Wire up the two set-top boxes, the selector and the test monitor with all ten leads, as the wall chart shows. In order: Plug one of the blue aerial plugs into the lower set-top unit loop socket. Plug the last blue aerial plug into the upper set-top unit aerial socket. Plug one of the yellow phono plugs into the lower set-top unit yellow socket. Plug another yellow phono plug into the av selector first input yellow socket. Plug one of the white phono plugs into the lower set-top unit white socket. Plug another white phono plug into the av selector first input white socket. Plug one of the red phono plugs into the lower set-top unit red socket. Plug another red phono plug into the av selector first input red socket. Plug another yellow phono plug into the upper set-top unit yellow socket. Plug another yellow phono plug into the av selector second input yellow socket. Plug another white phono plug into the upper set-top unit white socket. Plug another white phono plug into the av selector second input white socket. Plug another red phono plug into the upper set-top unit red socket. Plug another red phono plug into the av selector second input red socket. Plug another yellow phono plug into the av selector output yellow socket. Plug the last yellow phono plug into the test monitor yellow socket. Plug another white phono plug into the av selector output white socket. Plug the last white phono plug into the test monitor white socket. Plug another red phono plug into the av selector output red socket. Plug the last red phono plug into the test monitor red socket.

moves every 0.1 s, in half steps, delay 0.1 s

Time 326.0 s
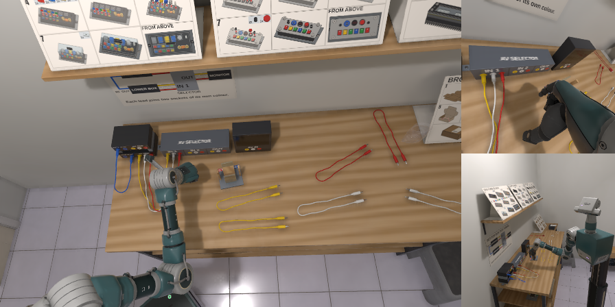C565 R426788357482598498561513578058t516497624i515596625m507544574r490541566l478539560e432767260

R516474464511452488500t499500500
R514480468510460491500
R511486477510472493500
R506490486507482496500
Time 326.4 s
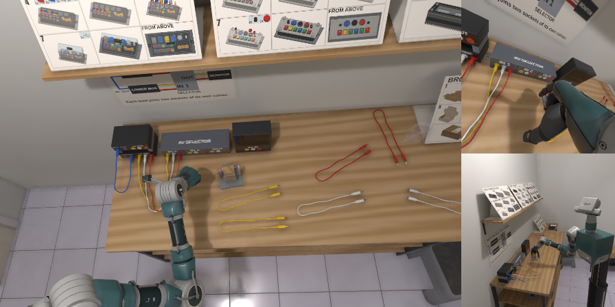C565 R430782350492600501533502594058t515497624i515596625m507544574r490541566l478539560e439763249

R502494493503490497500
hold
hold
hold
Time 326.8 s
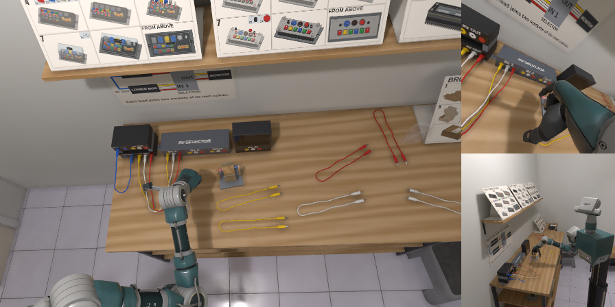C565 R431782349493600502527500596058t515497624i515596625m507544574r490541566l478539560e440762247

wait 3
R496500498
hold
hold
R499500499
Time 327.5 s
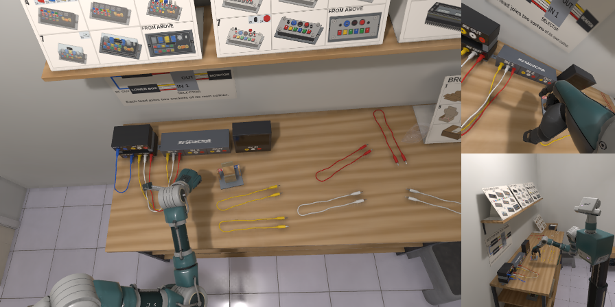C565 R431782349493600502527500596058t515497624i515596625m507544574r490541566l478539560e440762247

hold
B498499501
B494494505
B487488510
B479481516
B472475521
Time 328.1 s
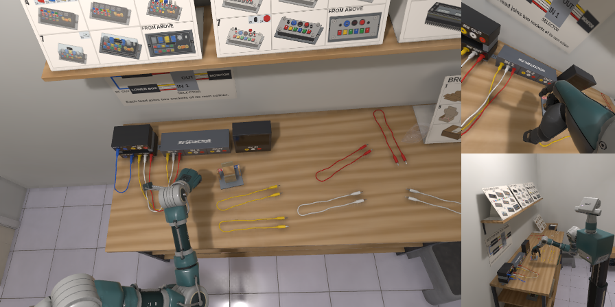C565 R432782350493600502525500597058t515497624i515596625m507544574r490541566l478539560e445762248

B467469525
B462464529
B457460533
B454457536
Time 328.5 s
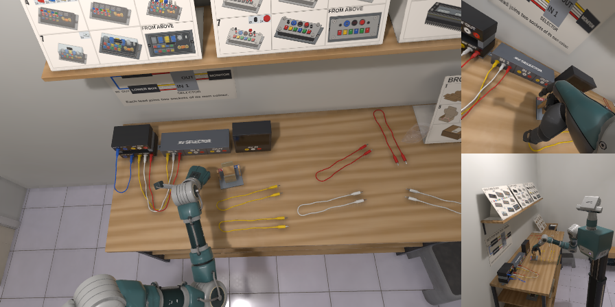C565 R441782352493600502517500598058t515497624i515596625m507544574r490541566l478539560e463762253

B451454538
B450452540
B449451541
B449452540
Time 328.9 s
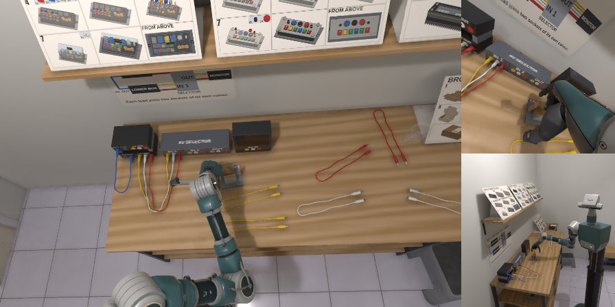C565 R453782357493600501506500600058t515497624i515596625m507544574r490541566l478539560e487762261

B449453539
B451455537
B455457535
B459461532
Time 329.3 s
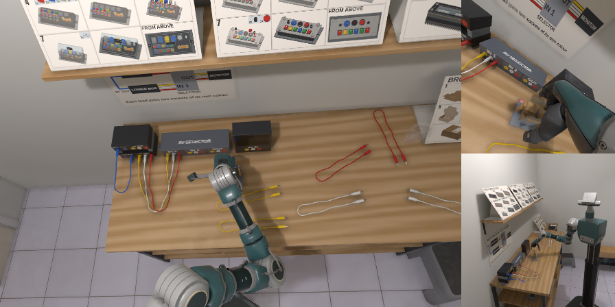C565 R465782363493600500495499600058t515497624i515596625m507544574r490541566l478539560e508762272

B463465529
B468471525
B474476520
B481483515
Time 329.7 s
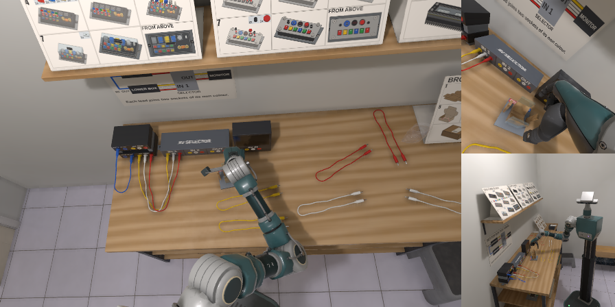C565 R472782369493600499486500599058t515497624i515596625m507544574r490541566l478539560e522762280

B488489510
B495495504
hold
hold
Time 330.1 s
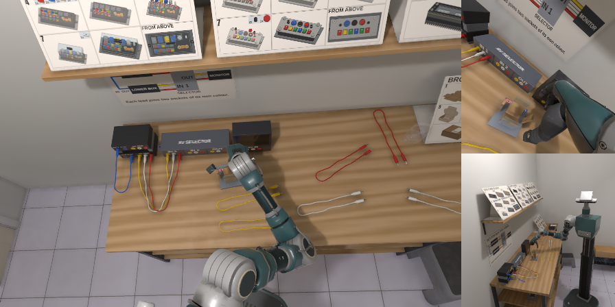C565 R474782371493600499484500599058t515497624i515596625m507544574r490541566l478539560e525762283

hold
hold
hold
hold
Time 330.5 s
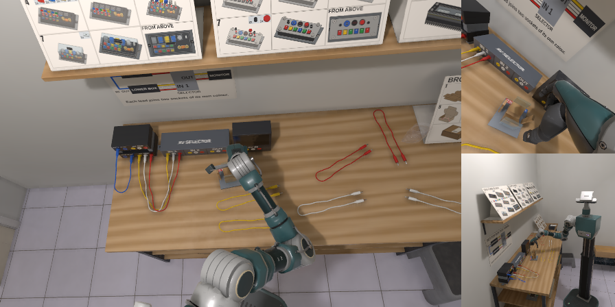C565 R474782371493600499484500599058t515497624i515596625m507544574r490541566l478539560e525762283

hold
hold
R492510497
R482522495500498500500
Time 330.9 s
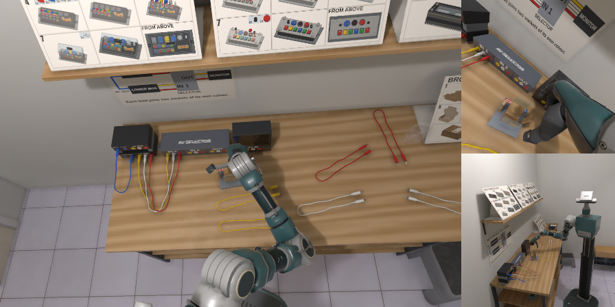C565 R474782371493600499484500599058t515497624i515596625m507544574r490541566l478539560e525762282

R475534493
R469542493500496500500
R478548493
R489546497
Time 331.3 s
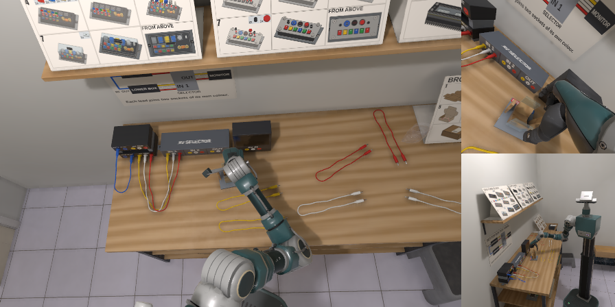C565 R469791370493600499482500598058t515497624i515596625m507544574r490541566l478539560e522765281

R497540497
R499534496
R500524497
R499514499
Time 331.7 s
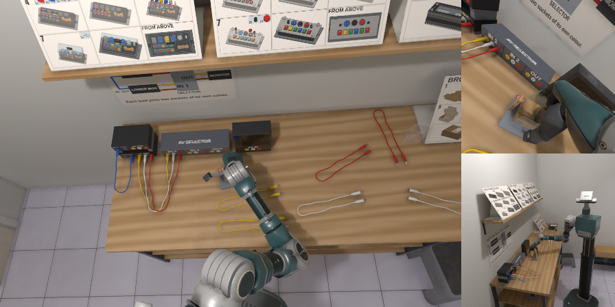C565 R468798370493600499482500598058t515497624i515596625m507544574r490541566l478539560e521766278

hold
R499508499499500499500m499500501
hold
Rt500506500i500494500
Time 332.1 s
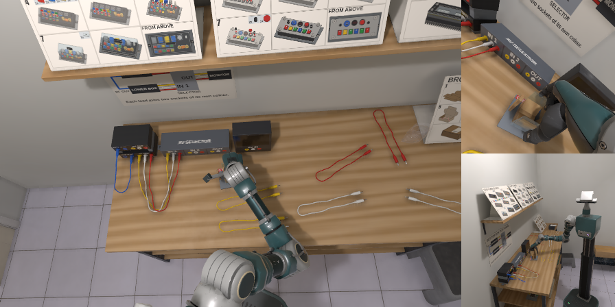C565 R469798370493600500482498598057t515497624i515596625m506543574r490541566l478539560e521766278

R497508497m500500501
Rt500505499i500495499
Rt500505495i500494494
Rt500505493i500495493
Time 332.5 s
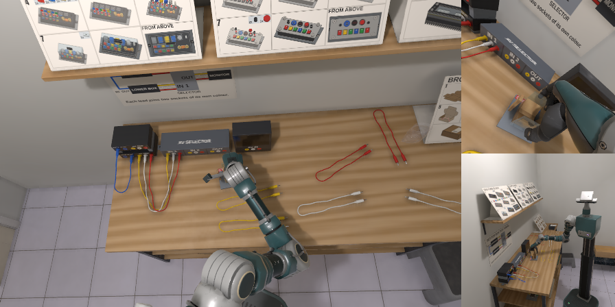C565 R468798370493600501482498598046t515505623i515588623m506543574r490541566l478539560e521766278

Rt500504493i500496492
Rt500500502i500497492
Rt500497506i500496493
Rt500499505i500497496
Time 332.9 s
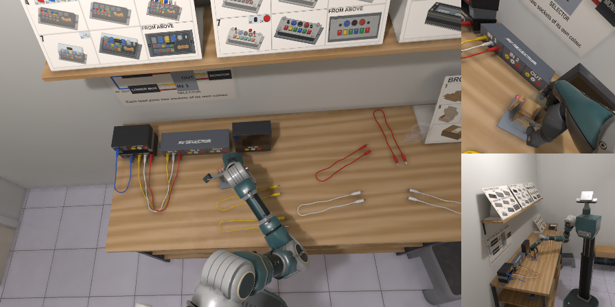C565 R468798370493600501482498598043t515505621i515582613m506543574r490541566l478539560e521766278

Rt501517495i501490501m500501499r500500499l501500499
Rt502532488i503480499m500500497r500500497l501500497
Rt503539484i504472494m500500497
Rt502537487i504472492m500500497r500500497l501500497
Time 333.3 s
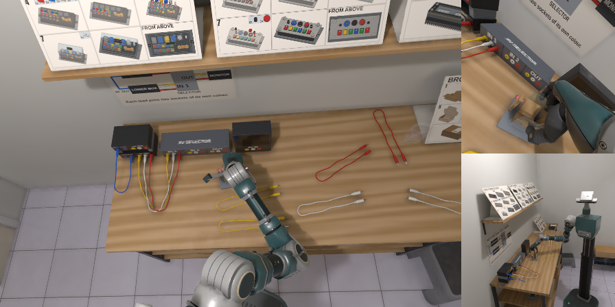C565 R468798371493600501482498598039t516508618i516580614m506544572r490540563l479539557e520766278

Rt502535489m500500497r500500497l501501497
Rm500500497
Rm500500497r500501497l500500498
Rm500500497l500500498
hold
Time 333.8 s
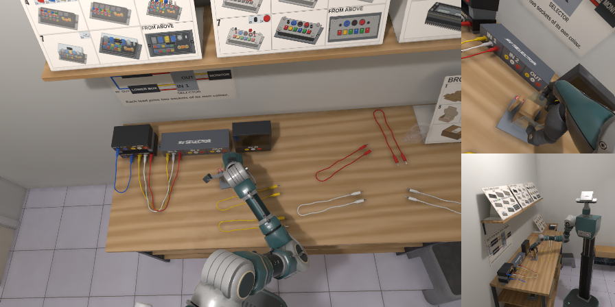C565 R468798371493600502482497598040t516508617i516580614m506546570r490541559l479540553e520766278

Rt502536490m500500497r500501497l500501498
R499502496494500500500
R499492496497500500500
R503480497500500500500m500500497r500501499l500501499
R510468499
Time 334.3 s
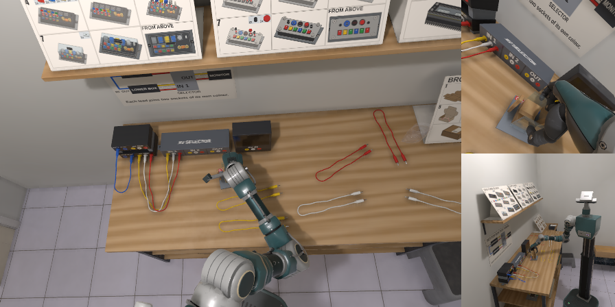C565 R468798371493600502482497598040t515508617i516581614m506546567r490542557l478541552e521766277

R527466500t504535491i504471489m500500497
R551472500
R569484500497500500500
R579492501t505534492m500499498
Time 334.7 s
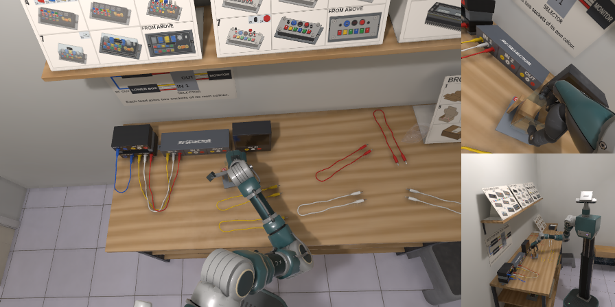C565 R476793371494600502482497598040t514509617i517581615m506546564r490543556l478541551e526763276

R586496500
R592498501499500501500
R595498501
R600498501
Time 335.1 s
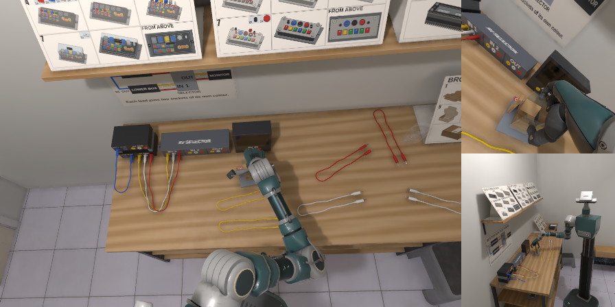C565 R495793372493600500482499598040t515508617i517581615m506545563r490543556l478541551e535758271

R600496501
R602496500499500501500
R600496507
R597496521
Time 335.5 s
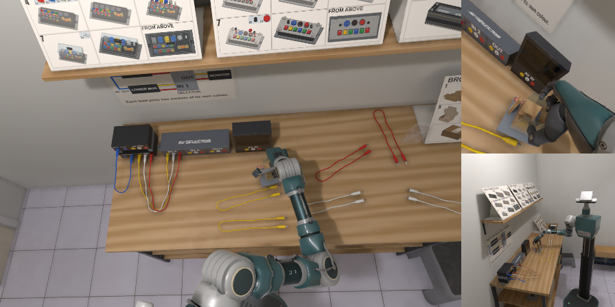C565 R517794372493600499482499598040t515508617i517581615m506545563r490543556l478541551e542751268

R584496543499500499500
R567496566
R549494582
R535494590
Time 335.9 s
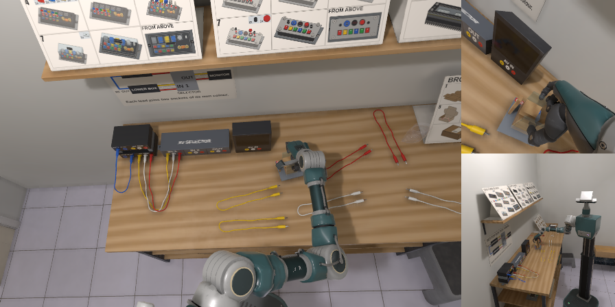C565 R534794383493600499482500598040t515508617i517581615m506545563r490543556l478541551e544746280

R528494591t505535492i503471488
R524492586
R521494575
R518498565
